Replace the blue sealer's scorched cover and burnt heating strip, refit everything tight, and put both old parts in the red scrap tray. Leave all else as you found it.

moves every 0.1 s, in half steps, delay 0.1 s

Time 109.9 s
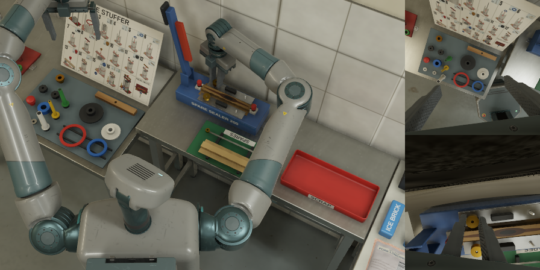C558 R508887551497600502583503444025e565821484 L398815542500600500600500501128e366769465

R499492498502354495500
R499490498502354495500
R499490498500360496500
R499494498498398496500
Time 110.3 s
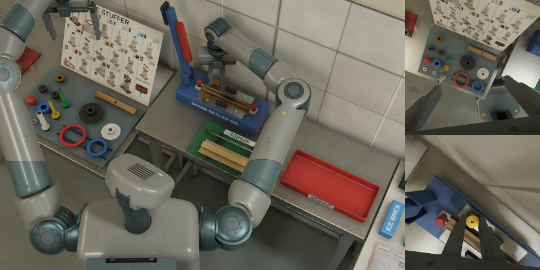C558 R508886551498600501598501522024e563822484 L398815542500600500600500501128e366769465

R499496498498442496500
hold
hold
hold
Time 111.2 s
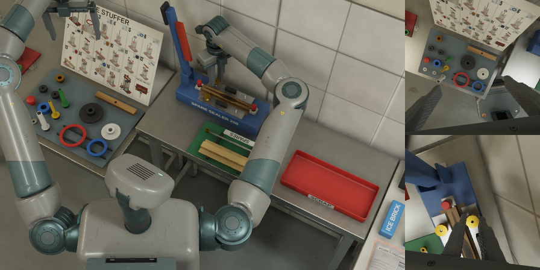C558 R508885551500600500584500554024e562822485 L398815542500600500600500501128e366769465

R487464486500518500500
R472452471500538500500
R448454444500562500500e495462493
R425470417500578500500e494468496
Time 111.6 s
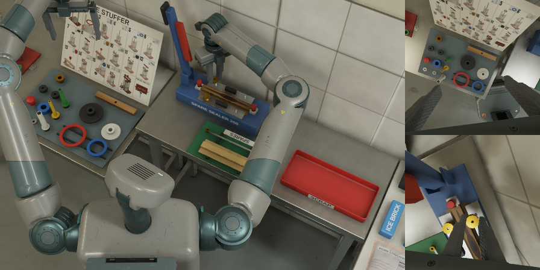C558 R505879547500600500592500539024e562818484 L398815542500600500600500501128e366769465

R410490401500588500500e492474497
R404510393498592501500e484488504
R403524394499594503500e481490506
R403536396499594503500
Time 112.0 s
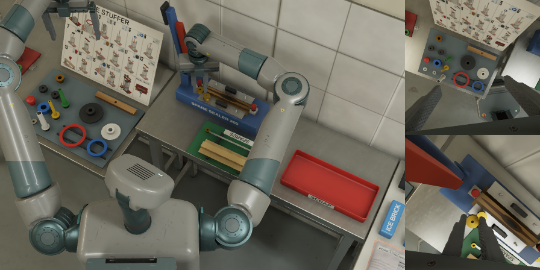C558 R490879532500600501600500491024e561814484 L398815541500600500600500501128e366769465

R406546397499594503500
R407554398498594501500
R414566406498594501500
R422576414498590501500
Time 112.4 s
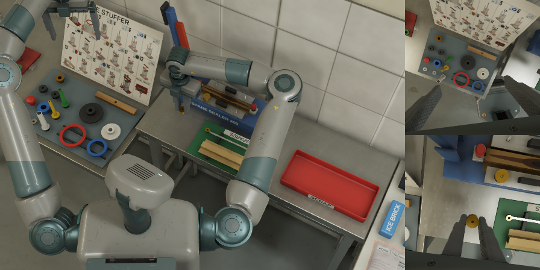C558 R475888516501600500581500442024e554814487 L398815541500600500600500501128e367769465

R441578434499580503500
R461574454499564503500e472526516
R481556476501542502500e485524511
R491538489e488516507
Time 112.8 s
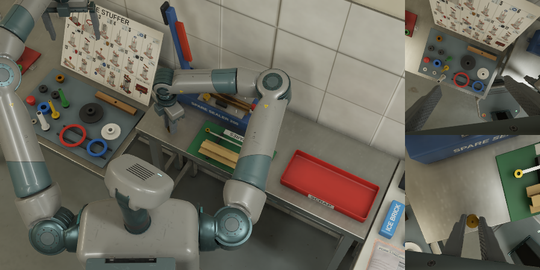C558 R467900507500600500553500415024e549817489 L398815542500600500600500501128e366769465

R498522494500508500500
R499512498500502500510
hold
hold
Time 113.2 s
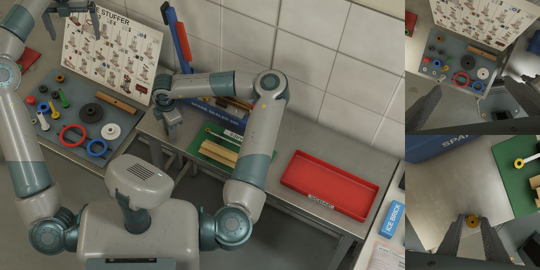C558 R467903507500600500550500414034e548819490 L398815541500600500600500501128e366769465

R501498497
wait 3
R502496499
R502492499
R501484497
R502476499500504500500
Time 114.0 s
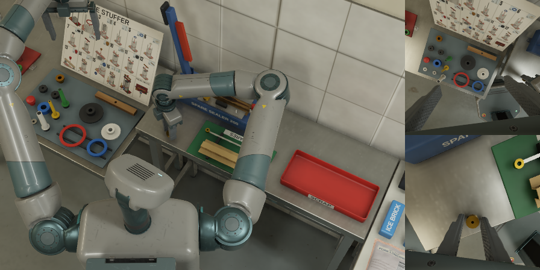C558 R467902507500600500550500414034e549818490 L398815542500600500600500501128e366769465

R507462501500524500500
R520446507501548502500
R543434519501578502500
R564428534502600504500
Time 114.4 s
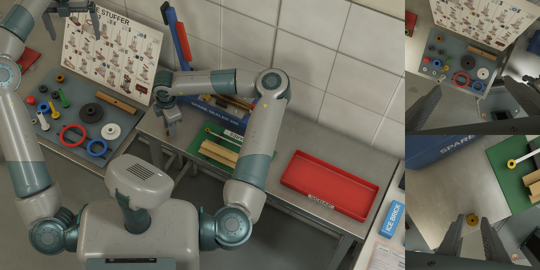C558 R468896507500600500537500407034e552814488 L398815542500600500600500501128e366769465

R583434547500614504500e562458463
R593444560500618504500
R595458570500620504500
R594468577499620503500
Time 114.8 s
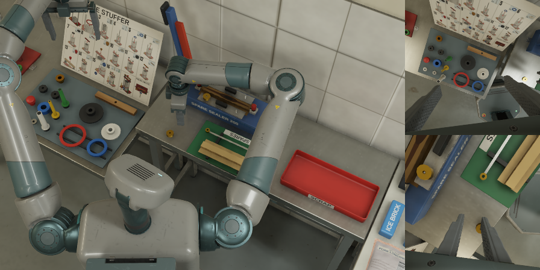C558 R481886516498600501476500403034e562808482 L398815541500600500600500501128e366769465

R585478583499618503500
R577488584497614503500
R563502576499598503500e507504497
R544514562499578503500e499506503
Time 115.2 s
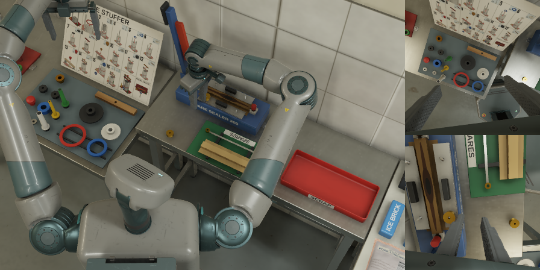C558 R495883529496600501421498438034e567808479 L398815542500600500600500501128e366769465

R525520537501550502500
R510520518
R504514505
R500508500
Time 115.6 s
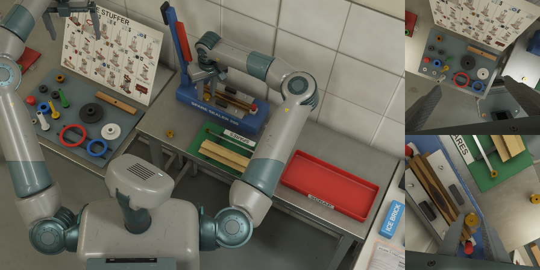C558 R499886536496600502407497463034e567809479 L398815542500600500600500501128e366769465

hold
hold
hold
R501498497500500500482
